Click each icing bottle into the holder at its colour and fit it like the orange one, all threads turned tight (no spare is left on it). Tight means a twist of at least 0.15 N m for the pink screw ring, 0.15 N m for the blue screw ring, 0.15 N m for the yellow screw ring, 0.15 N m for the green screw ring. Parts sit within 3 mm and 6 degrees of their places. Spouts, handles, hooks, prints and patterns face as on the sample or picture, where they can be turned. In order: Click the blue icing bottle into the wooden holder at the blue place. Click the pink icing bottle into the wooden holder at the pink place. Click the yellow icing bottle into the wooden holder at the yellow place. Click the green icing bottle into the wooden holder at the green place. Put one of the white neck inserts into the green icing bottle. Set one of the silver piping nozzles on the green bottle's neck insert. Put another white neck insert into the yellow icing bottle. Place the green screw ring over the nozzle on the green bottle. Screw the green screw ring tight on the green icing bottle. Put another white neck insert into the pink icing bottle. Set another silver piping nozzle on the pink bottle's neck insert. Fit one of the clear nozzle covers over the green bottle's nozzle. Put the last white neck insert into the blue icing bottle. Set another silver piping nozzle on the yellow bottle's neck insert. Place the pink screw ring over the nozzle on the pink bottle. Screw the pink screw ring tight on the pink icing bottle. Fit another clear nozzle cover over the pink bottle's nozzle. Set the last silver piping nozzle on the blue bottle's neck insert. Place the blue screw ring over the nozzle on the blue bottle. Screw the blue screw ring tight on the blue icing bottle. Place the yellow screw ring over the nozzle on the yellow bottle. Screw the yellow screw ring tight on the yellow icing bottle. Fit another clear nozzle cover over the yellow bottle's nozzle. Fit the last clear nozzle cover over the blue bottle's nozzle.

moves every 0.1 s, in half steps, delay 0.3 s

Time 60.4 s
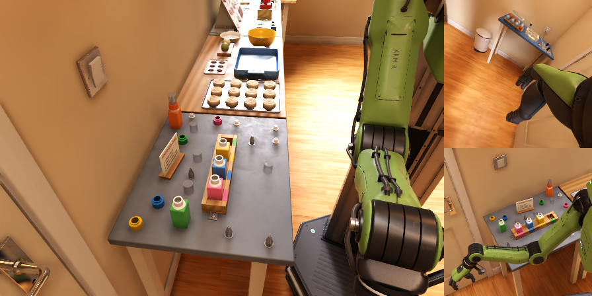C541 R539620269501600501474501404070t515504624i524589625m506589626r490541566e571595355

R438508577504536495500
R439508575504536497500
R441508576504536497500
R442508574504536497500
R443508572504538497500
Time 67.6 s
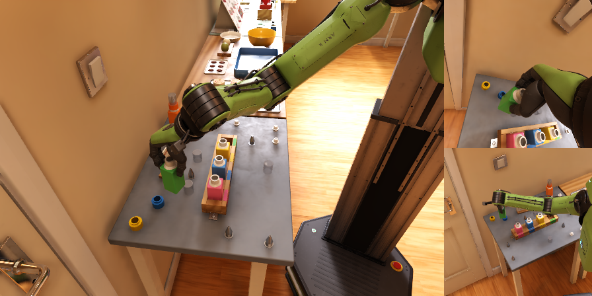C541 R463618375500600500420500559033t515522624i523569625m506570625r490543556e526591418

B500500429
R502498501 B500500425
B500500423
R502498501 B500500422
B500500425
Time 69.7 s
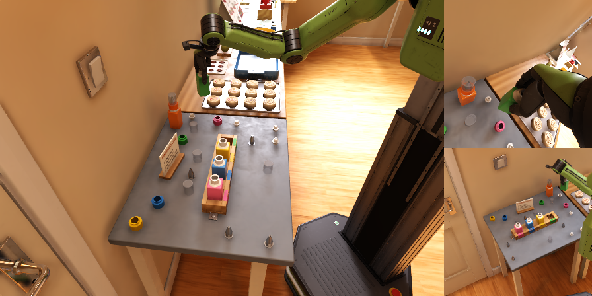C541 R478618483500600500471500596033t515522624i523569625m506570625r490543556e554592480

R523514447501466498500
R522514446499466497500
R522514444499466497500
R522514444500464500500
R524516445500464500500
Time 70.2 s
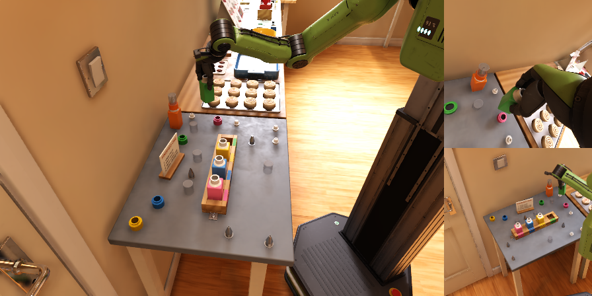C541 R483621472502600501448500586033t515522624i523569625m506570625r490543556e560597479

R524514445498464499500
R523516442498464499500
R523516442498464499500
R523518442497464501500
R524520441497464501500
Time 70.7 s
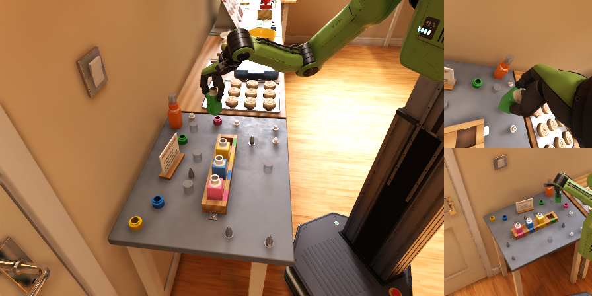C541 R488625460502600502425500567033t515522624i523569625m506570625r490543556e567602477

R527524440497464501500
R525528443497466501500
R519532456497474501500
R511532472497482501500
R506524487499490502500
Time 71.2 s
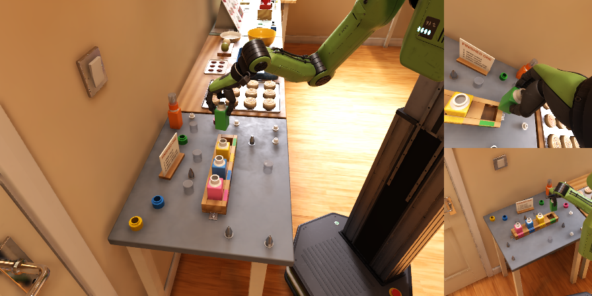C541 R495631443501600501406500535033t515522624i523569625m506570625r490543556e578610470

R503514495
hold
R501500498500500500500
hold
hold
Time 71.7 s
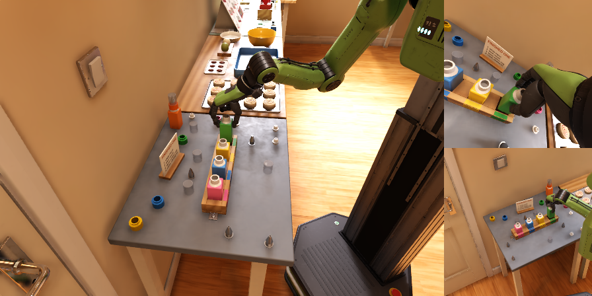C541 R498637438500600500403500523034t515522624i523569625m506571625r490543556e583612469

R500500500
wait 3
R500500500
R500504500
R500510500500498500500
R500510500
R500510500
R501510498500498500500
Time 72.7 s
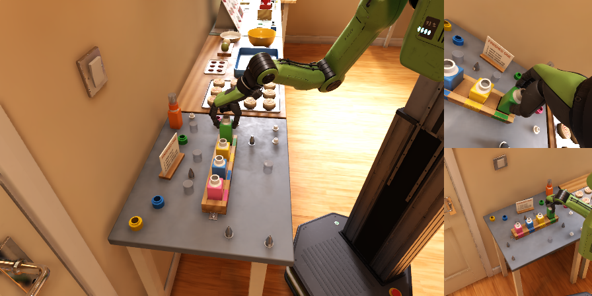C541 R497638438500600500403500523034t515521624i523569625m506571625r490543556e583612469

R501510498
R500508500500498500500
R500508500
R500508500500498500500
R500510500
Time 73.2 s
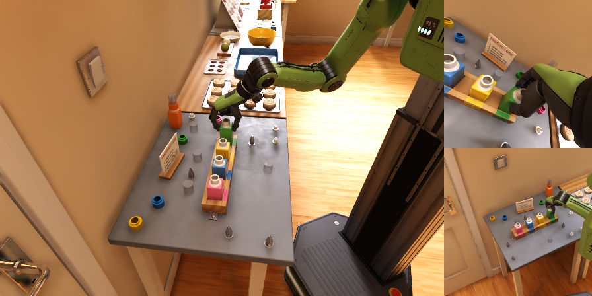C541 R497641438500600500402500522034t515521624i523569625m506571625r490543556e584612468

R501510498500498500500
R501510498
R500510500500498500500
R500510500
R500508500500498500500
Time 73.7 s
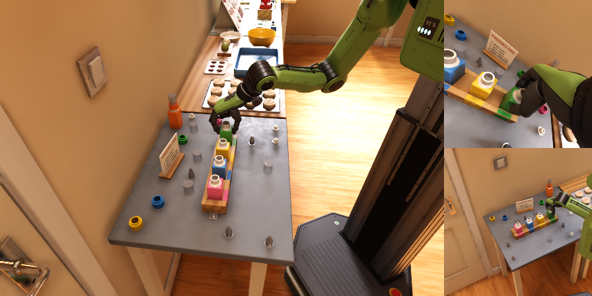C541 R497643438500600500402500520034t515521624i523569625m506571625r490543556e585612468

R501506498
hold
hold
hold
R502506501
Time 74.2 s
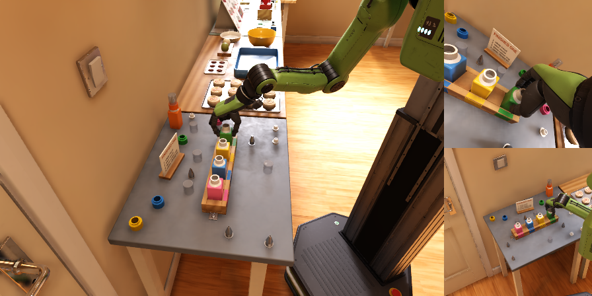C541 R497646438500600500402500519034t515521624i523569625m506571625r490543556e586612468

R502510501
R500514500500498500500
R500516500
R501520503
R501524503501498498500
R501528503
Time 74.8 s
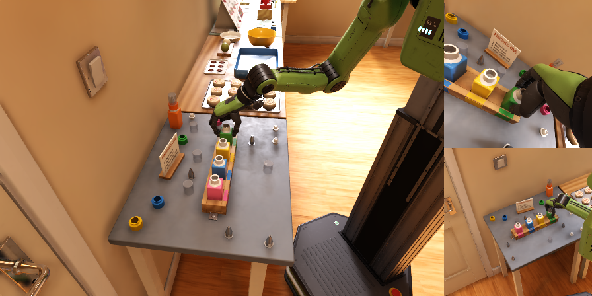C541 R497646438499600500402499518034t515521624i523569625m506570625r490543556e586612468

R501530503
R501534503500498496500
R494502499500500500500
hold
R495504497500500500500
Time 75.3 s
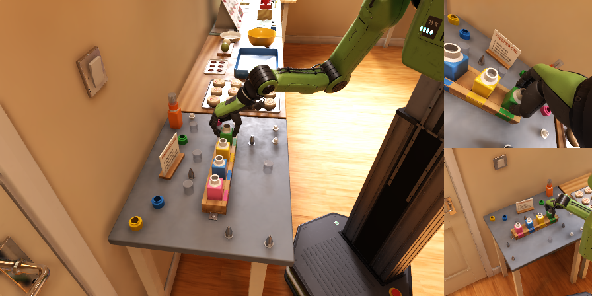C541 R497646438498600500401498517034t515521624i523569625m506570624r490543556e586612468

hold
hold
hold
R496502498500500500500t502521495i499491498m500491497
R496498498501500498500t500502500i500499500m500499500
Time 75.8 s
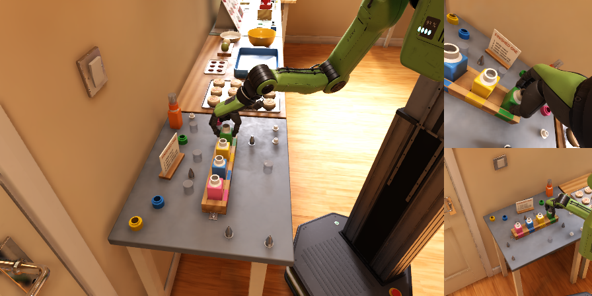C541 R497646438499600500401499517034t515520624i523568625m506569625r490543556e586613468

Rt500499500i500501500m500501500
R497498496500500500500t500498500i500503500m500503500
Rt501498500i500504500m500504500
R500498500t501496500i500507500m500507500r500499502
R502490501500502500500t501495500i500508500m500507500r500499505
R502478501500504500500t500497500i501506500r500498506
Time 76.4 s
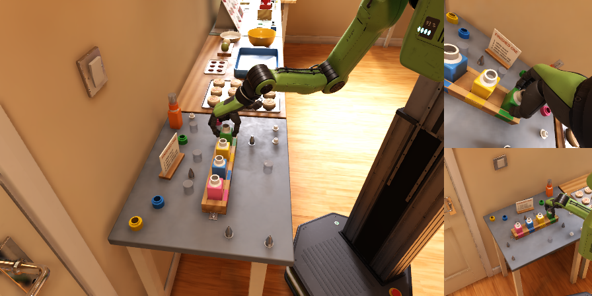C541 R497646437500600500402500517040t514516624i523571625m506572625r490543556e585613468

R500460500500506500500t500499500m500503500r500499506
R500448500500508500500t500501500r500499505
R500454500500508500500
R500468500
R498484499500502500500
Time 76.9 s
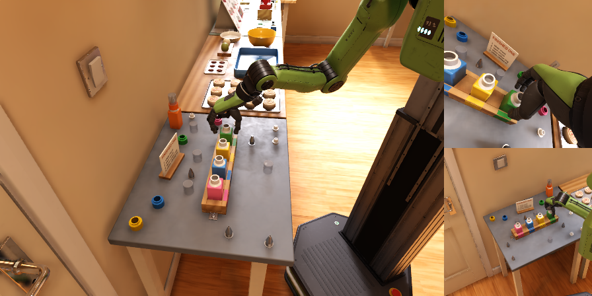C541 R497639437499600500402499521053t515512624i524580625m506580625r490540563e583612468

hold
hold
hold
Ri500501500
Rt500498501i499504501m500495499
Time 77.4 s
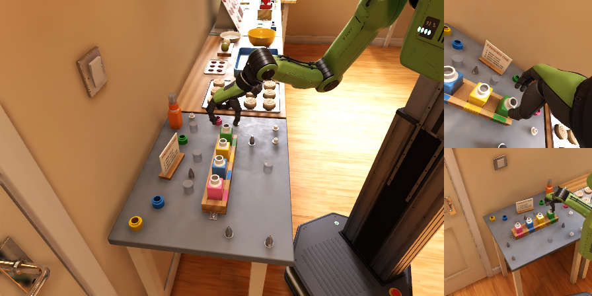C541 R497634438499600500403499524052t515513624i524580625m506580625r490540566e581611468

Rt500490501i497513501m499483489
Rt500482500i494520500m499470472
Rt500479498i494519497m500471459
Rt500485498i495511497m501485466
Rm501495480
Rm500499492
Rm500499497
